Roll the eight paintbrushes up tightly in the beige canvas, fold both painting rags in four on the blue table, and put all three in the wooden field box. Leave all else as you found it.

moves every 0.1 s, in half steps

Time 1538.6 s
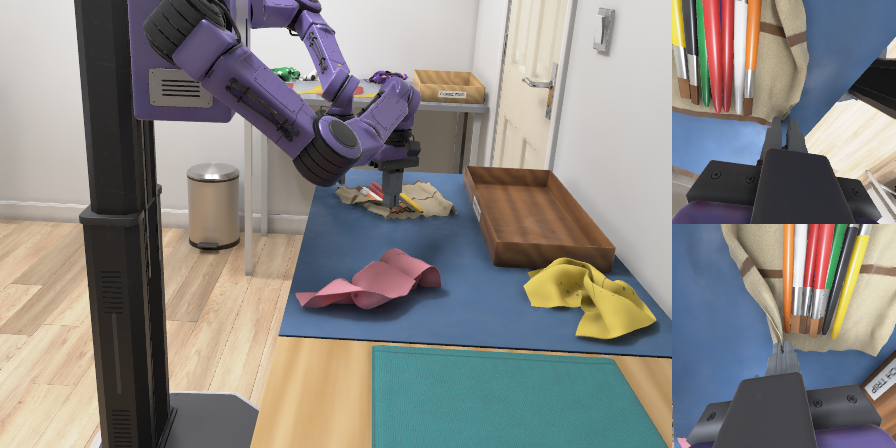C519 R532611608501600500587499549003e497565531 L503613652500600499406499467011e476522723

R474486491499516496500 L500472500
R469494492500516494500 L502476499
R464498492500516494500e490508479 L499484498
R461500492499516493500e489510481
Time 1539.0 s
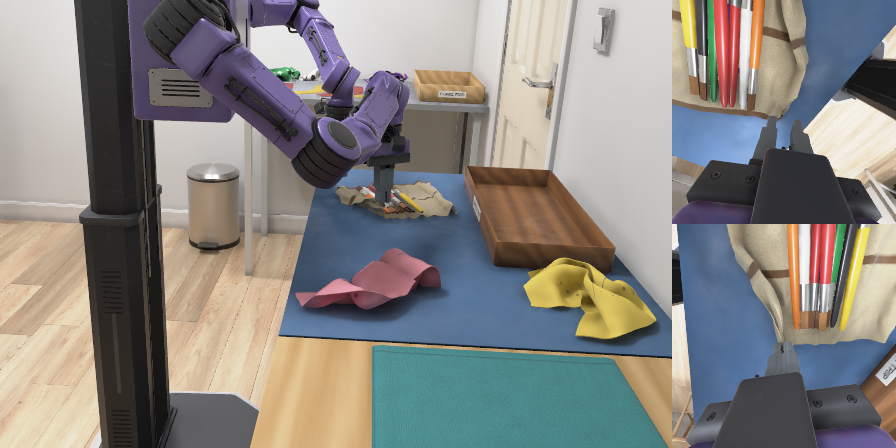C519 R527609606504600500591497540003e497565528 L504609652500600499406499467022e475520724

R462500493499516493500e488510484 L500498500
R462504493501516492500e488510484
R465512493501516492500e486512483
R465520493501516492500e483516483
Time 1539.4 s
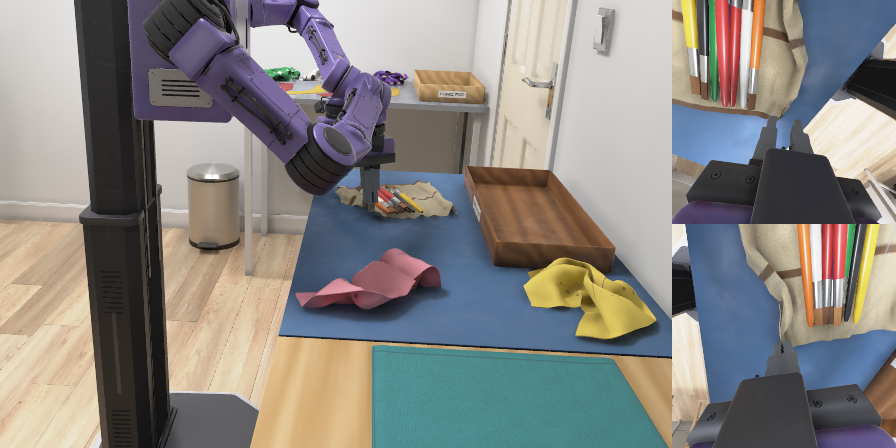C519 R520610605509600500594492532003e495567525 L504609652500600499406499467022e475520724

R468526494501514492500
R472530495501512492500
R479526497500508494500
R486520496500506497500
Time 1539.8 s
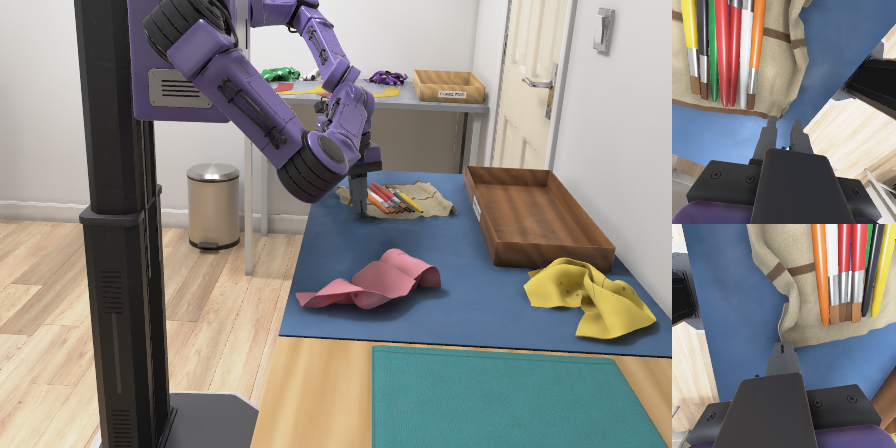C519 R515614604513599499596487524003e492570523 L503609652499600500406499467022e475520724

R493510498
hold
hold
hold
R496500498500502500500
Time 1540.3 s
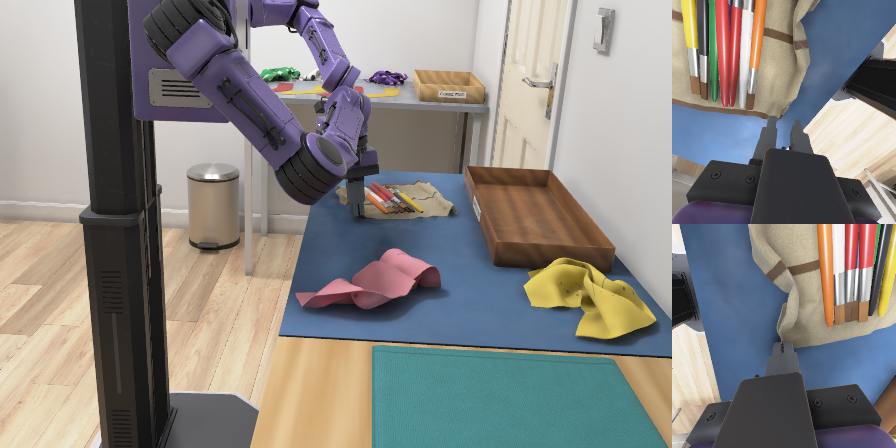C519 R515616604514599499596487523003e491570522 L504609652499600500406499467022e475520724

R490502498500504500500
R483502496500506500500e490508495
R479504494501508502500
R476504494501508502500
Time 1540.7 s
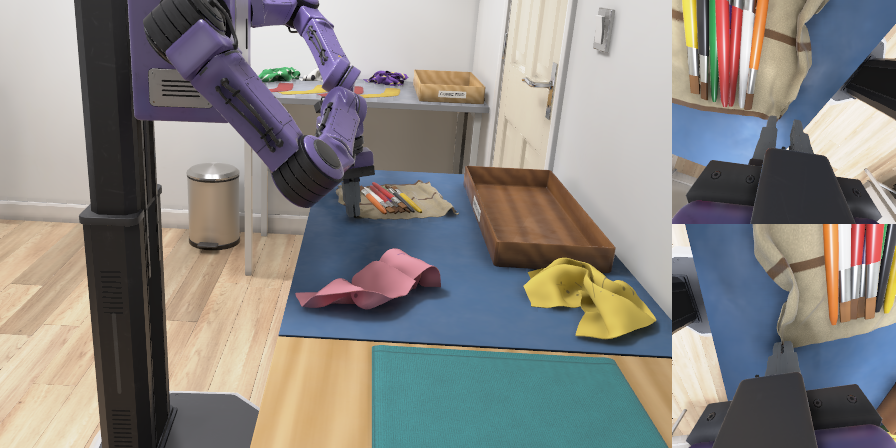C519 R512616603513599499597487520003e490571522 L504609652499600500406499467022e475520724

R475504495501510502500
R473504494501510502500
R473504494501510504500
R475504493501510504500e488508492
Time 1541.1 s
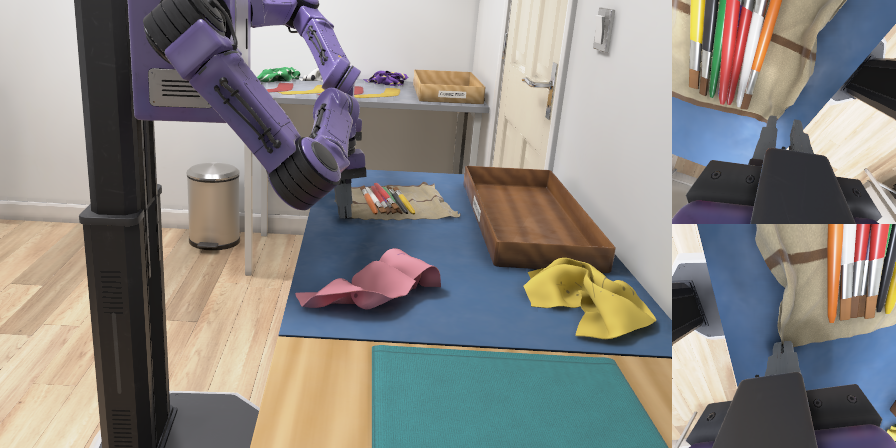C519 R508617602512599500598488515003e489572520 L504609652499600500406499467022e475520724

R476504494501508504500
R479504494501508502500
R483504496501506502510
R487504498501504504506
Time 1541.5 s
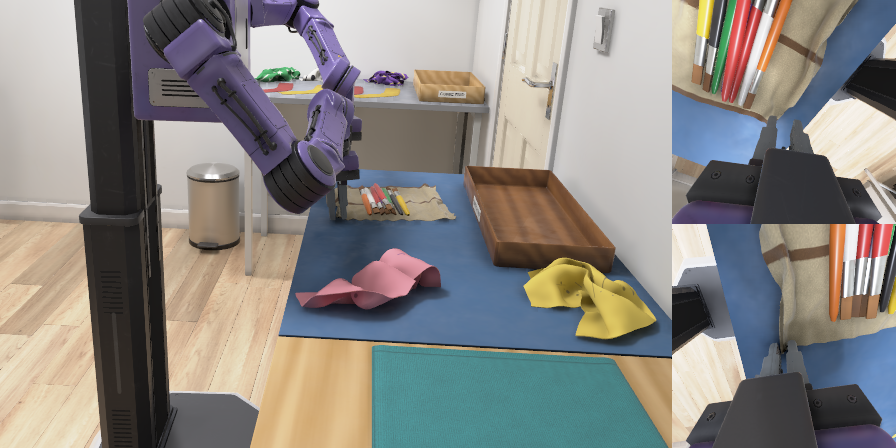C519 R504618601511599500599489510013e487573519 L504609652499600500406499467022e475520724

R492504499501502507500
R496502501501500507500
R498502501500500506505
R500500500
